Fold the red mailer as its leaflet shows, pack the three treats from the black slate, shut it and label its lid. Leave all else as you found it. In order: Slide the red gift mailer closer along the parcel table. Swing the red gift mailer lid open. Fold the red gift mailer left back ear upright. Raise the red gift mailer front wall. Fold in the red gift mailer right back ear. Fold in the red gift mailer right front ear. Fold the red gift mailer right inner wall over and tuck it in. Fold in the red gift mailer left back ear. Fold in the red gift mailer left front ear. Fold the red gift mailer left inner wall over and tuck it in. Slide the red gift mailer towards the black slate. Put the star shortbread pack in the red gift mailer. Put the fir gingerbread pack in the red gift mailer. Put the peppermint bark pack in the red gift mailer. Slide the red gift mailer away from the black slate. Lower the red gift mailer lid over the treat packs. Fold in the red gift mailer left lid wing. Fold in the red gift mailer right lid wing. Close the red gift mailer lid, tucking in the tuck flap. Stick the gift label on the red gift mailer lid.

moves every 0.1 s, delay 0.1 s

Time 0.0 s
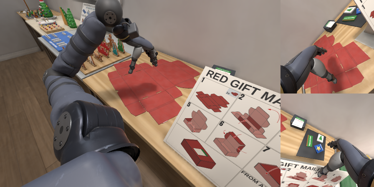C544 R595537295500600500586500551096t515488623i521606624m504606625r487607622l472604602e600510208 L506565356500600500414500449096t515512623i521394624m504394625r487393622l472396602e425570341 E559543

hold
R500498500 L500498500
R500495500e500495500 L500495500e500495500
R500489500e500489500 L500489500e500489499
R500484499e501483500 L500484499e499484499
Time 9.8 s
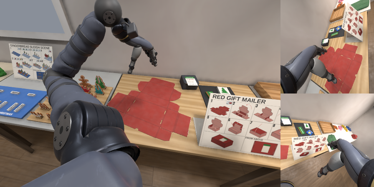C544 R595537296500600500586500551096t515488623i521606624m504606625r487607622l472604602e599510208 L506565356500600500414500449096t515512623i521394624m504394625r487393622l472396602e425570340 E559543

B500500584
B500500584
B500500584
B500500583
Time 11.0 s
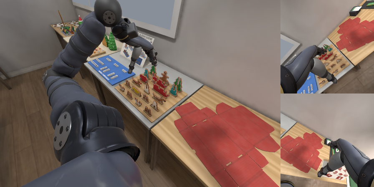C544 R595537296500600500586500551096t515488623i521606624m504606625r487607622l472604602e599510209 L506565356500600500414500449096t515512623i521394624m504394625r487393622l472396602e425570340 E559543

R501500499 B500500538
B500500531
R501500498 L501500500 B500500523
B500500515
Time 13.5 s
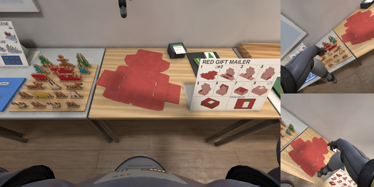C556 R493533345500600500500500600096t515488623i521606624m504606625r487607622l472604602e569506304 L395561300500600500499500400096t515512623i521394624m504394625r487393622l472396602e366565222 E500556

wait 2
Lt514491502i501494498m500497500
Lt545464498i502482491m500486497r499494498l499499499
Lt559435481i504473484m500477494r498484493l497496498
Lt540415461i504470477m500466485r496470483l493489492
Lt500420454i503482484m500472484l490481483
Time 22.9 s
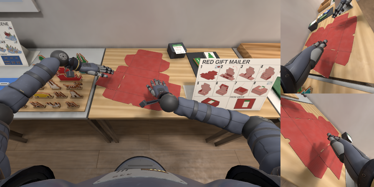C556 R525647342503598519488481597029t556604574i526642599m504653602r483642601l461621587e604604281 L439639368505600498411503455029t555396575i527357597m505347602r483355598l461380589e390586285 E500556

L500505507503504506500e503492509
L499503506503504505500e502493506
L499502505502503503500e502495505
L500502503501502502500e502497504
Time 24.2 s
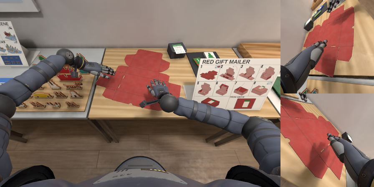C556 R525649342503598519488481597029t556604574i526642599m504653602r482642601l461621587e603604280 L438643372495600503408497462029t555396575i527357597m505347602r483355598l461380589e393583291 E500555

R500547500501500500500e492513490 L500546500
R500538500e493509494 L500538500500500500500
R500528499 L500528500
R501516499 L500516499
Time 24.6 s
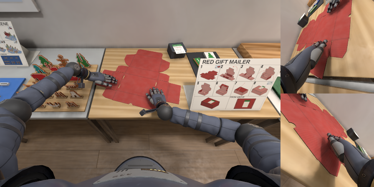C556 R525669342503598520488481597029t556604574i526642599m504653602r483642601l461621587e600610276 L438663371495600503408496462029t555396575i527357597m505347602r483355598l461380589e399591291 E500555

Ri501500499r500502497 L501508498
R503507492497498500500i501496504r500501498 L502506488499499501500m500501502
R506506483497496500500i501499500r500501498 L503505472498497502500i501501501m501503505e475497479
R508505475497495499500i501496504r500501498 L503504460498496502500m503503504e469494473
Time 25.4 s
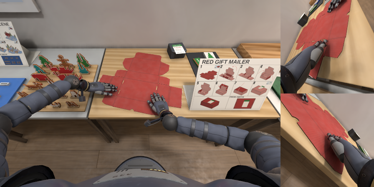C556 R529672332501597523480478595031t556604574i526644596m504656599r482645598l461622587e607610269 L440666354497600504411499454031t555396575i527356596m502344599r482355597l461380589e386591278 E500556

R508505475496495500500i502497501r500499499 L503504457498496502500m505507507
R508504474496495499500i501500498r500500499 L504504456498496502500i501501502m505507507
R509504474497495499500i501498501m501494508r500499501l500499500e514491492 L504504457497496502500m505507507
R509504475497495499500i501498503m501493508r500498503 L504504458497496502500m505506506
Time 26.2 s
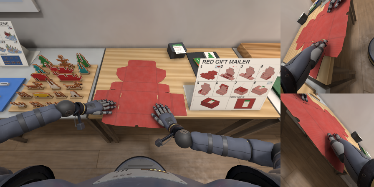C556 R534672312497597522466478591032t556604574i528645594m504656598r482645596l460623585e618604258 L443666321496600504419499441031t555396575i527355596m505344598r483355597l461380589e373583257 E500556

R507504475497495499500i500497504m501490511r501499502 L505503460497496502500i500501501
R505504483497497499500i500497504m501489511 L503504471m503507509
R503504491i500497505m501489512r501499501 L501504486i500502502m503508509
Rm502489512r501496504 Lm503509510
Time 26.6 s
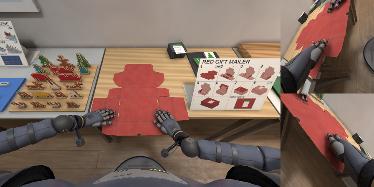C556 R537672304496597522460478589031t556604574i527644595m504655599r482645597l460623585e622601253 L445666306497600503423500436031t555396575i527355596m505344598r483355597l461380588e370582249 E500555

Ri500497504r501495505 Li499503503m504511512
Rm502489511r501500499 L499503497
R502498497i500498502 L499495497497500503500m503511512
R501488496r500502497 L499485498m503512513
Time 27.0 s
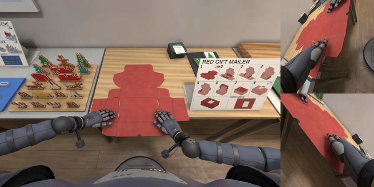C556 R537671304495597523459477588030t556604574i527643598m504654602r483643600l460623585e623601253 L446666306497600503423500436030t555396575i527357597m504345599r483355597l461379588e370581248 E500556

R492486484497501499500r500502496e500499502 L491482513499502501500i500499500
R481490467498502501500i500501499m500494506r499503496e492510495 L482485532501503499500i500498499m500507507
R473494457499502502500i500502498m499504496 L477487543502504498500i500499499m498495495
R472495456499503502500m499508492 L476488545502504497500m497491491
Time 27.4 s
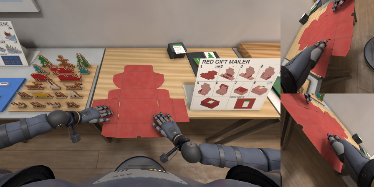C556 R533667296495598520461480590024t556604574i527642599m506644611r483642601l460623585e622601252 L442660311497600503422499437025t555396575i527357597m507356612r483355597l461379588e369577250 E500556

R473496456499503502500m499508492 L477489546502504497500m498491491
R474498458500503502500m499505495e479524481 L479491546503503498500i500501500m499496495
R481509468502502502500 L481494546504502500500
R490521481503501502500 L481498546504502502500i500501500
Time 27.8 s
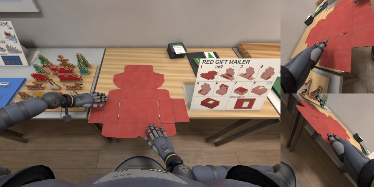C556 R521665277493598520465479591029t556604574i527643597m504653603r483642601l460623585e614612243 L432655331500600506419504442028t555396575i526359601m505347603r483355597l461379588e370576257 E500556

R496528493504500502500 L485503547504501503500i501496494
R499530501504499502500 L490507547505501504500e517516527
R500530505504499501500 L499513546507503505500l499498497e520516530
R500529508503500501500m500500499r500502496 L507518543508504506500
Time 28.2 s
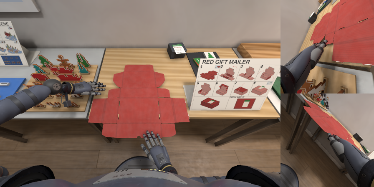C556 R518676273490596526466472590030t556604574i527643597m504654602r482643600l460623585e610616239 L426656352497599512417505444027t555396575i526360601m505347602r483355597l461379588e376582267 E500556

R500519507502500501500r500503496 L508514529506503505500i500497496
R501508503m501499501r500503495 L504506511
Rr500503495 Li500501500
Rr500503495 Li500497496
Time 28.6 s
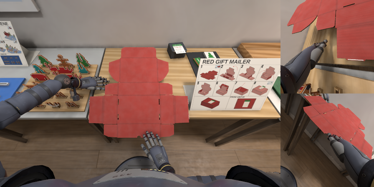C556 R518684275489595530467468589030t556604574i527643597m504654601r483643600l460623585e608617239 L428661364492598520415504448028t555396575i526359601m505347602r483355597l460379588e383587275 E500555

Rm500499501r500502495
Rr500502495
Rr500501497 L506502503501500497500
Rm499499502r500500501 L522505509504502491500
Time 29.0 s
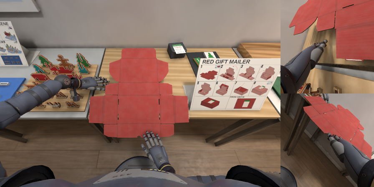C556 R518683275489595530467468589030t556604574i527643597m505654601r483645596l460623585e608617239 L428661364492598520415504448028t555396575i526359601m505347602r483355597l460379588e383587275 E500556

Rr500498504 L537508514505504486500i500501500
Rm500498503r500499502 L543509516503505484500i501497496
Rm500498502 L544507516501504483500
Rm500498502 L544505515499504483500
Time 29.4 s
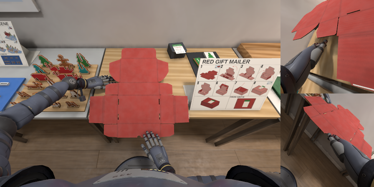C556 R518683276489595530466468589030t556604574i527643597m504654602r483644598l460623585e608617239 L441664370510596525415522452027t555396575i526361602m505347602r483355597l460379588e391596278 E500556

R500496499499500500500 L537503511498503486500
R500487495497500499500 L521500506499501492500i500497496
R500477494496500499500e506494503 Li500501500
R499470497495500499500m499499501e506494505 Li500497496
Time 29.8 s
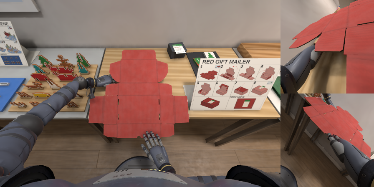C556 R518681274490595528466470589030t556604574i527643597m505653602r483645597l460623585e609616239 L457665374530593522419537455028t555396575i527359600m505347602r483355597l460379588e403604283 E500556

R494468505496500498500m500500499e501498508
R486471520496500498500m500501499e491505515
R478474533497500499500e482510524 Lm500500501
R474476540497500499500e476512530 Li500501500
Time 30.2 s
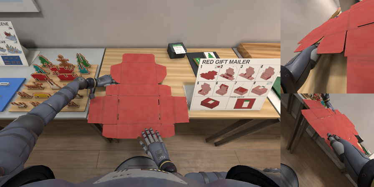C556 R516669277492597522466476591029t556604574i527643597m504653602r483645597l460623585e609616243 L457665374530593523419537455028t555396575i526359600m505347602r483355597l460379588e404604283 E500556

R472478543498499499500e473511534 Li500497496m499500500
R472481545499497500500e474506536 Lm499499499
R473485546500495500500e478501537
R474489546501492501500e482495538 L500500500m500501500
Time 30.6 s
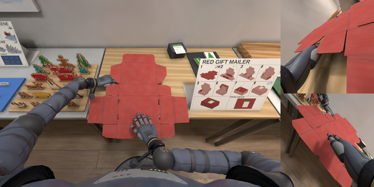C556 R504659295493598519464480591030t556604574i527643597m504653602r483645597l460623585e598620257 L457665374530593523419537455028t555396575i526360601m504346602r483355597l460379588e404604283 E500556

R477495544502491501500 L500499500500501499500i500501500m500503503
R482502538502492501500 L501496499499502498500i501497497m501501501
R487511528501494501500 L501494497499502496500m501499499
R493521515 L501493496499501495500
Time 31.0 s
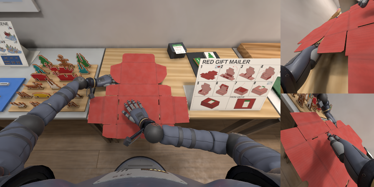C556 R494657314490598519453478586030t556604574i527643597m504653602r483645597l460623585e591618271 L457665374532592522419538456027t555396575i526361602m504348603r483355597l460379588e404604283 E500556

R498528506501499501500 L501493497498501496500i500500499m500499498
R501530501m500500499e498504494 L502492497498502496500i500499498m500500499
R501529500m501498502 L502492497498502495500
R501530499 L502492497498502495500t501500499
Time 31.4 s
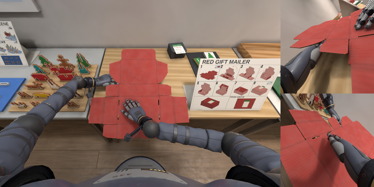C556 R492667319488597521451476584032t556604574i527643597m503657597r482647594l460623585e590619271 L458662373538591519420542457028t555396575i527360601m505347602r483355597l460379588e404604283 E500556

R501528498m502494508r500497504 L502492499499502496500
R502520497m502492510
R502513497i500496504r500495506 L500496501t497497496
Ri499495505m502493508r500494507 Lt500498497
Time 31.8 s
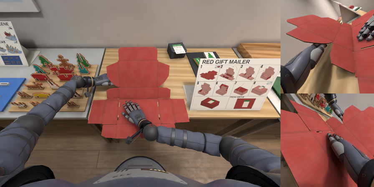C556 R492674319486596524451473583034t556604574i527647593m503658596r482648593l460623585e588621268 L459659372543589517422546458029t555397576i527359601m505347601r483355597l460379588e404604283 E500556

R502508498495500497500i499495506m502493509r500494507 Lt499498497
Ri499495506m502491511 Lt501499498
Ri499495507m502490512r501494508 Lt502500498
Ri499496505r501493508
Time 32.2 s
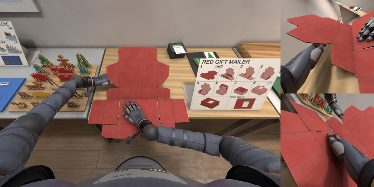C556 R492674319486596524451473583033t556604574i527646593m504657597r482647594l460623585e588621268 L458659372543589517422546458026t553395573i527359601m505347601r483355597l460379588e404604283 E500556

Ri499494507m503490511r501493508 L499496496500502499500t503501499
Ri499495506m503490511r501492508 L496487486500509499500t502500500e488492497
Ri499494506m503489512 L494480478501514499500
Ri499494506m503488512 L494478476501517498500t503501500
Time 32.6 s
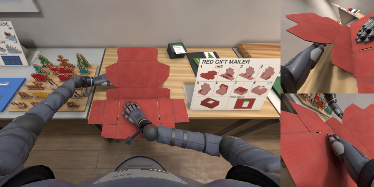C556 R491674319486596524451472582032t556604574i527645595m504656599r482646596l460623585e588621268 L458657369544589514420546462026t553395573i527359601m505347601r483355597l460379588e402603283 E500556

Rm503488512r500493508 L496480474500518498500t506502500
Ri499494506m503488512 L497483471500516500500t507503500
Ri498494506m503488512 L499490466500514502500t507503500
Ri498494507m503488512 L499497463500512503500t506502500e482493485
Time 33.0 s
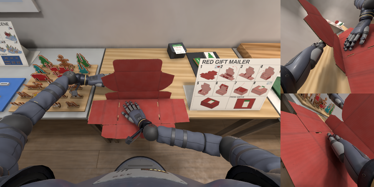C556 R491673320486596525451471582030t556604574i527643596m504655600r482645597l460623585e588621268 L456648357547588504414547483027t554395574i527359601m505347601r483355597l460379587e396599281 E500556

Ri498494507m503488513 L498503463500509504500t505501500e481493483
Rm503487513r500494506 L498509463501507505500
Ri498495506 L499514465502505504500t504501500
Rr501494506 L499516471502503503500t501500500
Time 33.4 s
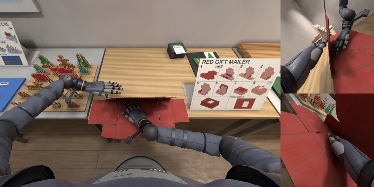C556 R491673320486596525451471582030t556604574i527643597m504654601r482645598l460623585e588621268 L455649341542591498409542496028t557396574i527359600m505347601r483355597l460379587e388597273 E500556

Ri498495505 L499517478502501503500l500498497
Ri498496504m503487513 L499517483t502501500
L500514487501500501500
Ri498496505 L500508493
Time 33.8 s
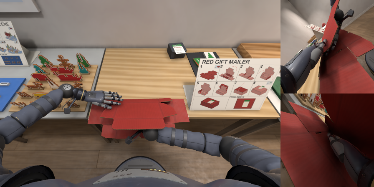C556 R491673320486596525451471582030t556604574i527643597m504654601r482644598l460623585e588621268 L455656331538592500408538498027t555395573i527359600m505347601r483355597l460379587e384597266 E500556

Rm503486513r500495505 Lt507503501
Lt508504502
Ri498494506 Li502498497
Lt508505502i502498496
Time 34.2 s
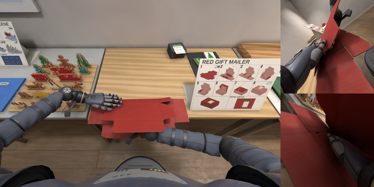C556 R491673320485596525451471582030t556604574i527643597m504654601r482644598l460623585e588621268 L455657329538592500408538498027t553394573i525358600m505347601r483355597l461379588e384598264 E500556

Rm503486514r501495505 Lt509505502i502497496
Ri498496504 Li503497495
Rm503485514 Lt507504502i503497495
Lt508505502i502497495
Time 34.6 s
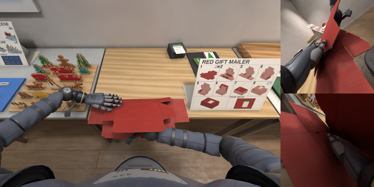C556 R491673320485596525451471582030t556604574i527643597m504654601r482644598l460623585e588621268 L455657329538592500408538498028t554395574i526358599m505347601r483355597l461379588e384598264 E500556

Ri498496504 Li502498495
Lt507504502i502497494
Lt508504502i500498496
Li499500501
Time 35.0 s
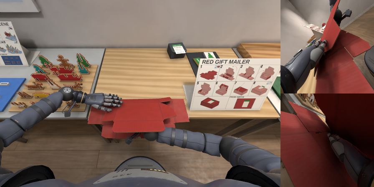C556 R491673320486596525451471582030t556604574i527643597m504654601r482644598l460623585e588621268 L455657329538592500408538498030t554396574i528356595m505347601r483355597l461379587e384598264 E500556

Rm503484515 Lt509504502i498502504
Rr500495506 Lt507504502
Lt507504501
hold
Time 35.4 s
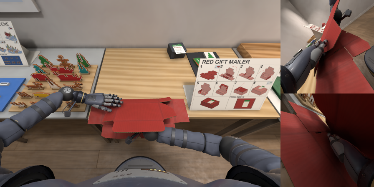C556 R491673320486596525451471582030t556604574i527643597m504654601r482644598l460623585e588621268 L455657329538592500408538498030t557397575i527356596m505347601r483355597l461379587e384598264 E500556

Rr501495505
Rr501496505
Rm503483515
Rr500496504
